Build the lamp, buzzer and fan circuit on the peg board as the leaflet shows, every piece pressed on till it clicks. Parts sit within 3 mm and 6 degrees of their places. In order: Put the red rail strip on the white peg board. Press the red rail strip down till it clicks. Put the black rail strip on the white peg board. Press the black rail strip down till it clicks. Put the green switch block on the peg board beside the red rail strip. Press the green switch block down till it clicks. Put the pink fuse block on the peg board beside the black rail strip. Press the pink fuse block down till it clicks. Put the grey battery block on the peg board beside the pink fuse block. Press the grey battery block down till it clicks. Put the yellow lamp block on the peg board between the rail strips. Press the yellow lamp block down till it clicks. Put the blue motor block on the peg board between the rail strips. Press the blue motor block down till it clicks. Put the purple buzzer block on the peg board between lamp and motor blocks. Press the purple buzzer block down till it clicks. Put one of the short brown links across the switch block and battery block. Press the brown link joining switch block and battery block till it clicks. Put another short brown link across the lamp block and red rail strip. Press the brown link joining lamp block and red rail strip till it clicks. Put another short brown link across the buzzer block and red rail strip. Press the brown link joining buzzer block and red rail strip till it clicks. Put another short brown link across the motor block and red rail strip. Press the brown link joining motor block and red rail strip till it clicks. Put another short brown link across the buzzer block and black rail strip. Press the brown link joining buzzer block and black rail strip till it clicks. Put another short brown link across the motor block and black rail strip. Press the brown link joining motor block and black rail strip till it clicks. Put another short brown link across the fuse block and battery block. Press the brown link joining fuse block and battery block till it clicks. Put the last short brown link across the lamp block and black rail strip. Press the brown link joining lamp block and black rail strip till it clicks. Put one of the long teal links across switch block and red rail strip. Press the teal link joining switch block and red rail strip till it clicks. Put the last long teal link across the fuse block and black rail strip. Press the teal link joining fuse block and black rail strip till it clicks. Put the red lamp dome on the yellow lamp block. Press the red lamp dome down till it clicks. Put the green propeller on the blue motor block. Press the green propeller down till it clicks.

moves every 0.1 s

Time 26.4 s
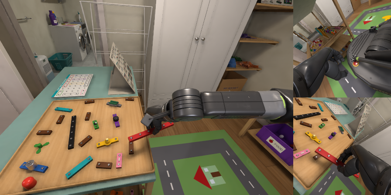C535 R510597327499600501452499588014t515531624i523561625m506560625r490543556l478542551e600542299 L443705186514599510477513404031t515477624i521430626m504430625r488429622l472427609e437594126 E481525

B500526490
B501531488
B501536485
B501540483
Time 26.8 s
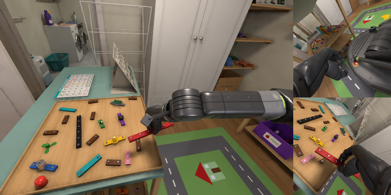C535 R510596327499600501452499588014t515531624i523561625m506560625r490543556l478542551e601542299 L443706187514599510477513404031t515477624i521430626m504430625r488429622l472427609e438594126 E481525

B501546481
B501550480
B501554479
B501558477
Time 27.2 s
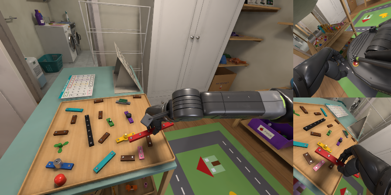C535 R510596327499600501452499588014t515531624i523561625m506560625r490543556l478542551e601542299 L443706187514599510477513404031t515477624i521430626m504430625r488429622l472427609e438594126 E481525

B501562475
B502565473
B502567473
B502569472
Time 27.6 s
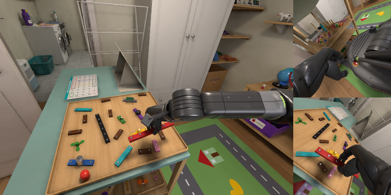C535 R510596327499600501452499588014t515531624i523561625m506560625r490543556l478542551e598542297 L443706187514599510477513404031t515477624i521430626m504430625r488429622l472427609e434594126 E481525

B502571472
B502573470
B502573471
B502575470
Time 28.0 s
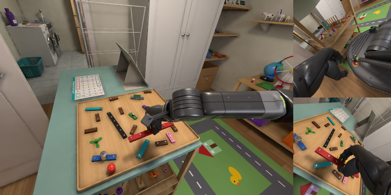C535 R510597327499600501452499588014t515531624i523561625m506560625r490543556l478542551e601542300 L443706187514599510477513404031t515477624i521430626m504430625r488429622l472427609e438594126 E481525

Rt502521493i498488496 B502575470
B502574470
B502573470
B503572471
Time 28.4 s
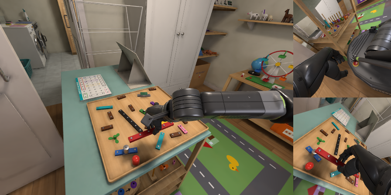C535 R510596327499600501452499588014t515531624i523560625m506560625r490543556l478542551e601542300 L443706187514598510477513404031t515477624i521430626m504430625r488429622l472427609e438594126 E481525

B502571471
B502569472
B502566473
B502564475
